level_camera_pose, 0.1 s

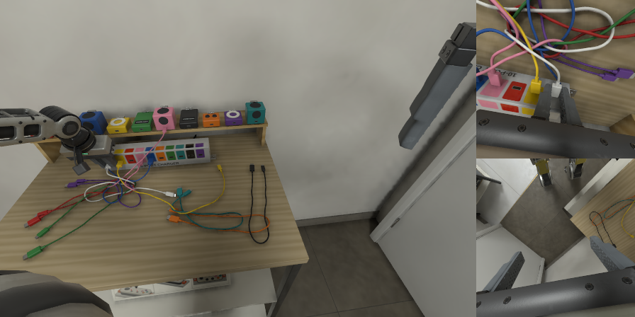R 214 111 132, 0 100 0, -91 0 42, 110. L -410 450 475, -5 94 35, -99 0 -12, 15. Base. Head 25 42. Camera 503, 0 67 74, 100 0 0
R553528283500600500409500542110 L398612369495594535401500488015 B500500500 E500500

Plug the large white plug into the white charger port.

L398612369496593535401500488000
